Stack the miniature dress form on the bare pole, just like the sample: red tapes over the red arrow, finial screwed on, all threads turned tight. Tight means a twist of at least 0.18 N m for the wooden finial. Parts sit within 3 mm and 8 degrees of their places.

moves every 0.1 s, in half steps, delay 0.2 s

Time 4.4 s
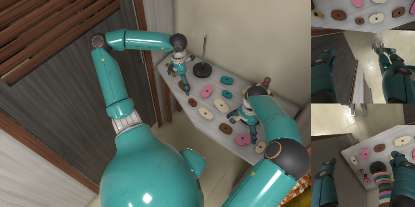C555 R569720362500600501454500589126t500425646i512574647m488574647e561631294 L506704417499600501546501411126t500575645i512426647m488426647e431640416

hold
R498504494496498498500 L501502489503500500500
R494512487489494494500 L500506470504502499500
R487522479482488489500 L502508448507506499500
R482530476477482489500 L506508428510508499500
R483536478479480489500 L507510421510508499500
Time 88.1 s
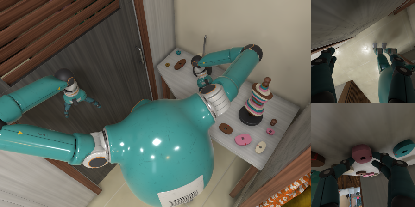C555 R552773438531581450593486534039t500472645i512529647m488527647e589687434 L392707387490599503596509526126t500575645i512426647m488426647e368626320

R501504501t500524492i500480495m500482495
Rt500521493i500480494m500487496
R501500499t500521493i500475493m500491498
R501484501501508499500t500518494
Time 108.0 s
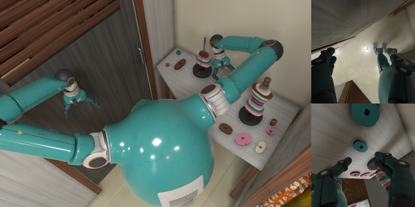C555 R574753452530588462595475518054t500464646i512535647m488535646e600673422 L392707387490599503596509526126t500575645i512426647m488426647e369626320

R510540481481462503500e489520515
R505532490487474501500
R500520497493486501500
R501512499496494501500
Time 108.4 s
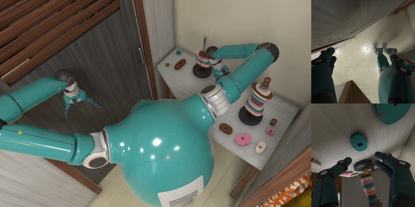C555 R577763446543581461583482553054t500464646i512535647m488535646e598677425 L392707387490599503596509526126t500575645i512426647m488426647e369626320

hold
hold
hold
R500512500500500500500
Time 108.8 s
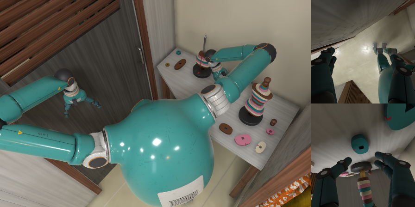C555 R577765446544580460580484558054t500464646i512535647m488535646e598678425 L392707387490599503596509526126t500575645i512426647m488426647e369626320

R501526499
R501534499499498501500
R500532500t500504500i500495500m500496500
R499524499t500512500i500488500m500488500
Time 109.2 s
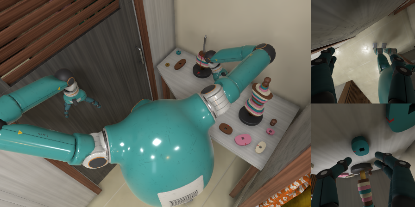C555 R578768446544580460580485558054t500464646i512535647m488535646e597681426 L392707387490599503596508526126t500575645i512426647m488426647e369626320

R500516500t500512500i500488500
R500510500t500504499i500497499m500497500
R500508500t500510496i500492497m500493498
Rt500519493i500484495m500488496
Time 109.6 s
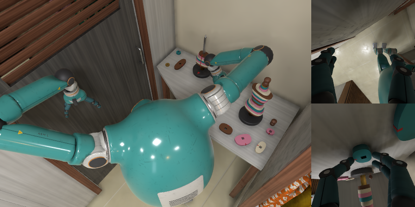C555 R577773446544580460580485558037t500472646i512527647m488525647e597683427 L392707387490599503596508526126t500575645i512426647m488426647e369626320

Rt500523492i500480494m500483495
Ri500480494
R501500501t500521493i500476493m500491498
R500486500i500474493m500496499
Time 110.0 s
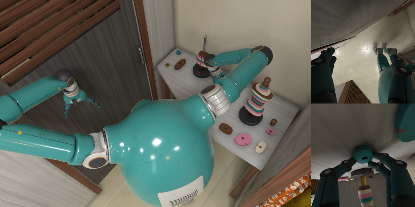C555 R577773446544580460580485558027t500477644i512529646m488513643e596683427 L392707387490599503596508526126t500575645i512426647m488426647e369626320

R497466503t500517494i500477494m500499500
R485442510t500510497i500480495m500505502
R475426520t500503500i500485497m500510504
R459422529t500500501i500488498m500512504
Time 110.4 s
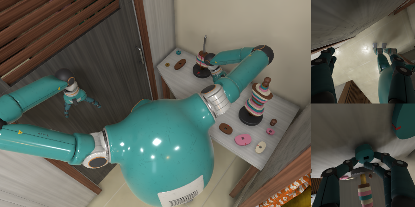C555 R577768446544580460580485558023t500479644i512531647m488508641e597680426 L392707387490599503596509526126t500575645i512426647m488426647e369626320

R450422540499500499500t500501500
R445420546t500502499i500488497
R446420548e460478536
R453416547497498500500i500490498e457460536
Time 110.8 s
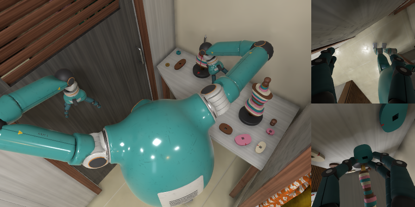C555 R568751453544580460580485558032t500475646i512529647m488519646e593677431 L392707387490599503596509526126t500575645i512426647m488426647e369626320

R462412545t500507498e456446531
R469410544499498499500t500508498i500490498m500499500e458442524
R476404545t500509498e458438519
R480406547500498500500m500498499e455438516
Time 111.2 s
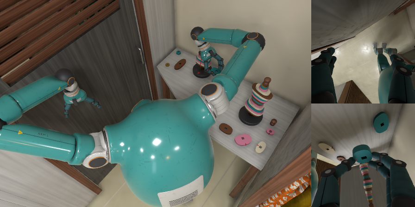C555 R558733463545580460579486559033t500474646i512527647m488520646e584666437 L392707387490599503596509526126t500575645i512426647m488426647e368626320

R483408547500496500500t500508498e448432514
R484408552t500507498e440424508
R485410556500498500500m500501500e429424507
R484416563501498499500t500506498e419436511
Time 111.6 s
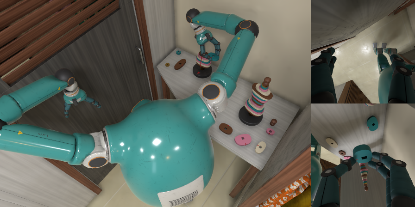C555 R554713473546580461578486561031t500475645i512528647m488519645e573651439 L392707387490599503596509526126t500575645i512426647m488426647e369626320

R480426568501496499500e407454516
R476446572t500507498i500489497e395476521
R475464571t500510498i500487497m500498500e387500526
R479486551t500513496i500485496m500495499e412518522
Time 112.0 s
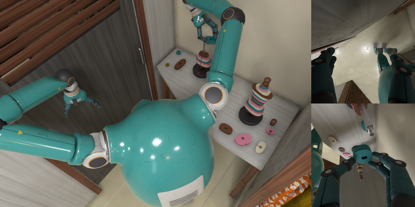C555 R550695486546580462577486562032t500474645i512528647m488519645e553641443 L392707387490599503596509526126t500575645i512426647m488426647e369626320

R489494526503500500500t500515495i500483495m500494498e458512510
hold
Rt500507498i500488497m500502501
Rt500504499i500490497m500506502
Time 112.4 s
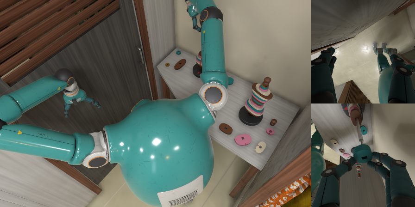C555 R546692495546580462577485562029t500476645i512528647m488515644e541644446 L392707387490599503596508526126t500575645i512426647m488426647e368626320

Ri500489497
hold
Rm500501500
Rt500508498i500489497m500499499
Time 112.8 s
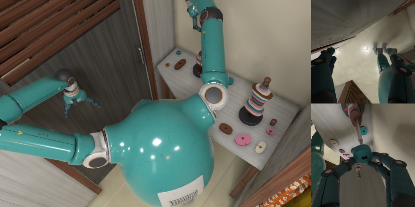C555 R546693495546580462577485562032t500474645i512528647m488519645e541644446 L392707387490599503596508526126t500575645i512426647m488426647e368626320

Ri500488497m500499500
Rm500499500
R500508500497498500500
R501518499497496500500
R501526499497496500500
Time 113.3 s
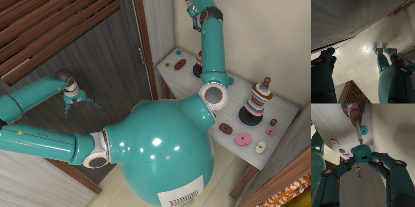C555 R546693495546580462577485563032t500474645i512527647m488519645e541644446 L392707387490599503596509526126t500575645i512426647m488426647e368626320

R501530499499498501500
R500532500499500501500
R500524500
R500520500
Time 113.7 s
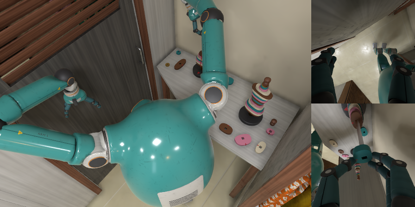C555 R547699495547580462575487564031t500474645i512527647m488519645e543646447 L392707387490599503596509526126t500575645i512426647m488426647e368626320

R500518500
R500518500
R500518500
R500526500
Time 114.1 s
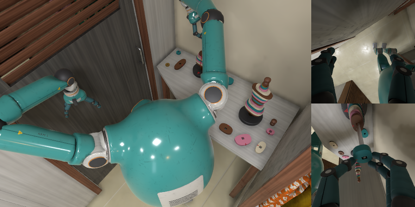C555 R546703495547580461576487564031t500474645i512527647m488519645e543647447 L392707387490599503596508526126t500575645i512426647m488426647e368626320

R500536500
R500554500
R500572500
R500584500
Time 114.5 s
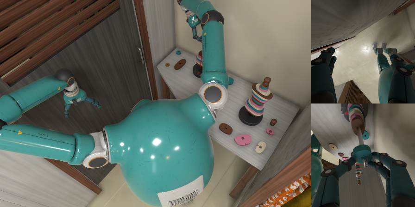C555 R546711495547580461576487564031t500474645i512527647m488519645e544651448 L392707387490599503596508526126t500575645i512426647m488426647e368626320

R500586500
R500570500t500509498i500487497m500499500
R500548500t500507498i500488497m500500501
R500528500t500508498m500499500
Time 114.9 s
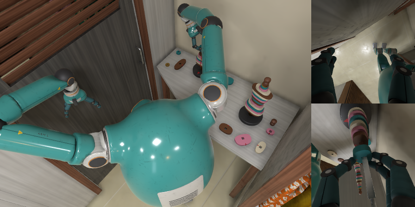C555 R546728495547579461576487564031t500475645i512527647m488518645e543659451 L392707387490599503596509526126t500575645i512426647m488426647e368626320

R500518500t500507498i500489497m500501500
R500510500
R500504500t500506499i500489498
hold
